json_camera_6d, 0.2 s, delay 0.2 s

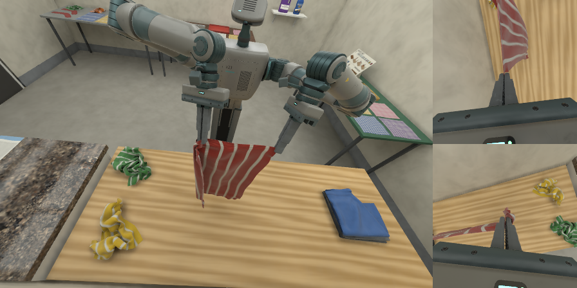R -46 -16 523, -10 87 48, -92 -27 30, 4. L 209 16 536, -29 83 47, 3 -48 88, 2. Base. Camera 1752, 11 -63 -77
{"right": {"position": [-0.046, -0.016, 0.523], "rotation": [-0.388, 0.407, -0.827, -0.916, -0.268, 0.298], "gripper": 0.004}, "left": {"position": [0.209, 0.016, 0.536], "rotation": [-0.957, -0.270, -0.110, 0.035, -0.480, 0.877], "gripper": 0.002}, "base": [0.000, 0.000, 0.000]}

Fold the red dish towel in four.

{"right": {"position": [-0.056, -0.016, 0.523], "rotation": [-0.072, 0.475, -0.877, -0.989, -0.149, 0.001], "gripper": 0.006}, "left": {"position": [0.220, 0.019, 0.536], "rotation": [-0.964, -0.245, -0.106, 0.026, -0.480, 0.877], "gripper": 0.000}, "base": [0.000, 0.000, 0.000]}
